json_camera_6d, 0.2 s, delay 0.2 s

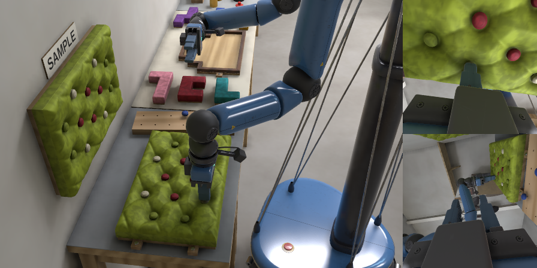R -39 -261 1410, -15 62 -77, 3 78 63, 36. L 8 157 1125, 3 78 62, 15 -62 77, 0. Base. Camera 886, -3 -78 -63
{"right": {"position": [-0.039, -0.261, 1.410], "rotation": [-0.989, -0.071, 0.132, 0.028, 0.778, 0.628], "gripper": 0.036}, "left": {"position": [0.008, 0.157, 1.125], "rotation": [-0.988, -0.074, 0.133, 0.150, -0.620, 0.770], "gripper": 0.000}, "base": [0.000, 0.000, 0.000]}

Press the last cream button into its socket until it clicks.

{"right": {"position": [-0.042, -0.259, 1.409], "rotation": [-0.989, -0.069, 0.132, 0.029, 0.777, 0.628], "gripper": 0.036}, "left": {"position": [0.025, 0.115, 1.088], "rotation": [-0.988, -0.068, 0.139, 0.150, -0.628, 0.763], "gripper": 0.040}, "base": [0.000, 0.000, 0.000]}
